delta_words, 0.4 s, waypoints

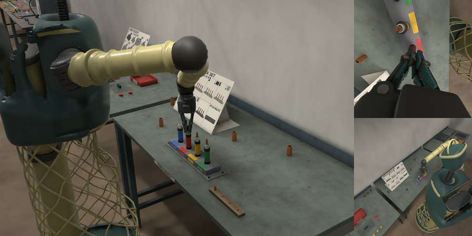R 8 803 1591, 0 100 0, -100 0 8, 8. Base. Camera 957, -2 43 90, 100 5 0

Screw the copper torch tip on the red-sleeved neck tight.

R left 5 up 1 away 2 cw 31 close 8 B500500500
